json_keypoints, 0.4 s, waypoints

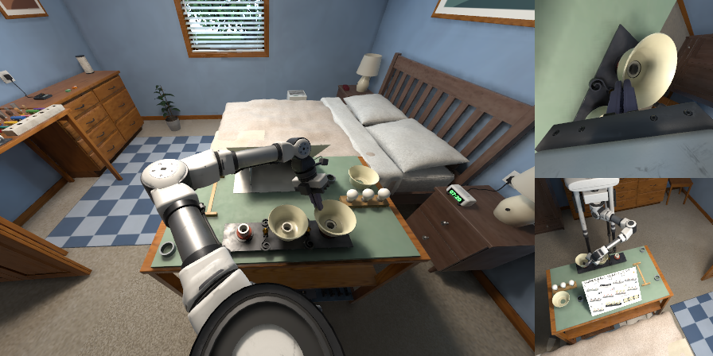R 625 -181 145, -36 -39 -85, -54 -65 53, 3. Base. Head 0 45. Camera 252 0 658, 71 0 -71, 0 -100 0
{"arm": {"points": [669.0, -133.6, 246.1, 631.5, -173.3, 138.6, 619.3, -188.0, 150.7]}, "base": [0.0, 0.0, 0.000], "head": [-0.001, 0.784]}

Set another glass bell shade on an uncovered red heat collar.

{"arm": {"points": [669.1, -133.5, 237.0, 630.5, -174.3, 130.5, 619.8, -187.3, 141.2]}, "base": [0.4, 0.5, 0.000]}
